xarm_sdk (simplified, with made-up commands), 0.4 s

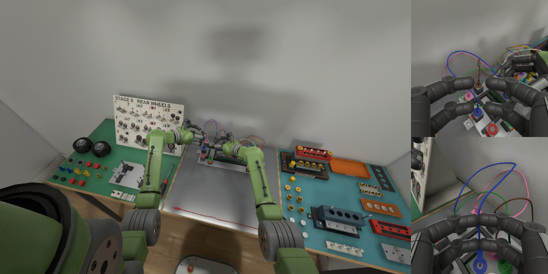R 674 68 959, 57 67 -47, 77 -64 0, 0, tips 18 -7 131, 18 6 132, -18 7 131, -18 -7 131. L 654 154 1035, 69 -56 -47, -63 -78 0, 12, tips 19 14 131, 18 -14 131, -18 -14 131, -18 14 131. Base. Camera 111 17 1637, 65 14 -75, 21 -98 0
right.set_servo_cartesian([673.8, 67.7, 959.4, 180.0, -61.7, 50.0])
right.set_gripper_position(0)
right.move_thumb(18.2, -7.0, 130.6)
right.move_index(18.4, 5.5, 131.8)
right.move_middle(-18.4, 6.7, 131.0)
right.move_ring(-18.4, -7.5, 130.9)
left.set_servo_cartesian([653.9, 153.8, 1034.8, 179.7, -61.9, -38.6])
left.set_gripper_position(84)
left.move_thumb(18.6, 14.4, 130.9)
left.move_index(18.4, -14.1, 130.8)
left.move_middle(-18.4, -14.5, 130.7)
left.move_ring(-18.4, 14.0, 130.6)
base.move(0.0, 0.0, 0.0)

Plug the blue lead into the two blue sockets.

right.set_servo_cartesian([673.4, 67.2, 949.4, 180.0, -61.7, 50.0])
right.move_thumb(18.2, -3.7, 129.1)
right.move_index(18.4, -1.2, 127.3)
right.move_middle(-18.4, 0.9, 127.9)
right.move_ring(-18.4, -1.6, 127.8)
left.set_servo_cartesian([653.9, 153.7, 1034.7, 179.6, -61.9, -38.6])
left.move_thumb(18.6, 14.0, 131.4)
left.move_index(18.4, -14.2, 130.8)
left.move_middle(-18.4, -14.6, 130.3)
left.move_ring(-18.4, 14.4, 131.0)
base.move(-0.2, -0.1, 0.0)
